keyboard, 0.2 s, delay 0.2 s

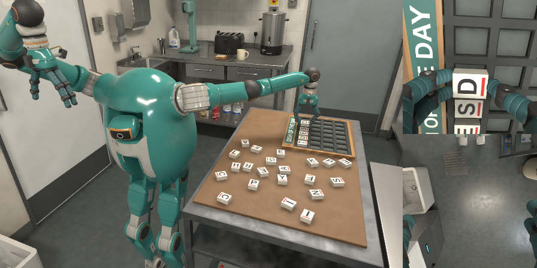R -448 292 797, 0 100 0, 91 0 -42, 126, tips 0 -75 146, 12 74 147, -12 74 147. L 502 620 1285, 2 100 -1, 93 -2 -36, 37, tips 0 27 146, 12 -26 146, -12 -26 147. Base. Camera 679, -1 47 88, 100 2 0

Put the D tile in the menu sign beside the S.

L> f3 x15 middle 0 1 0
